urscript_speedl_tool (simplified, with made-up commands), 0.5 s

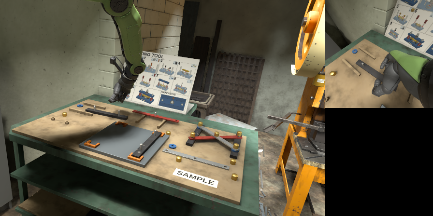R -188 351 981, -45 85 -27, 1 30 95, 23, tips 16 21 106, 17 73 108, 7 44 74, -9 40 66. Base. Camera 427, 3 34 94, 99 -10 0

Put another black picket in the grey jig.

speedl(in_tool([0.004, 0.023, 0.017, -0.13, -0.12, 0.07]), a=5)
rq_move(196)
set_thumb([0.000, 0.000, 0.000])
set_index([0.000, 0.000, 0.000])
set_middle([0.000, 0.000, 0.000])
set_ring([0.000, 0.000, 0.000])
set_base([0.000, 0.000, 0.000])
